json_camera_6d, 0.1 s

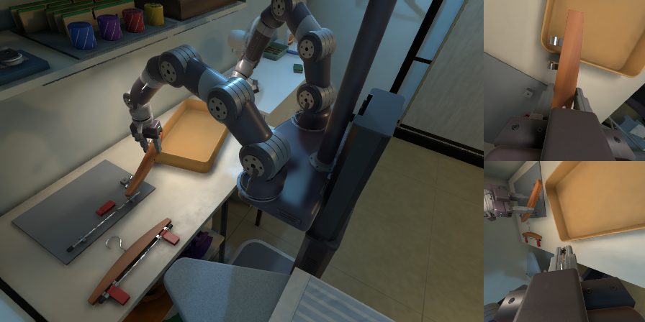R -82 -214 1169, -52 85 11, 23 1 97, 8. L -338 -46 1088, 1 70 71, 99 8 -10, 40. Base. Camera 1678, 8 -74 -67
{"right": {"position": [-0.082, -0.214, 1.169], "rotation": [-0.827, -0.527, 0.198, 0.227, 0.010, 0.974], "gripper": 0.008}, "left": {"position": [-0.338, -0.046, 1.088], "rotation": [0.128, -0.706, 0.696, 0.992, 0.083, -0.097], "gripper": 0.040}, "base": [0.000, 0.000, 0.000]}

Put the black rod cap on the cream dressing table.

{"right": {"position": [-0.129, -0.187, 1.150], "rotation": [-0.818, -0.546, 0.181, 0.182, 0.053, 0.982], "gripper": 0.000}, "left": {"position": [-0.307, -0.065, 1.104], "rotation": [-0.160, -0.750, 0.642, 0.975, -0.220, -0.014], "gripper": 0.031}, "base": [0.000, 0.000, 0.000]}
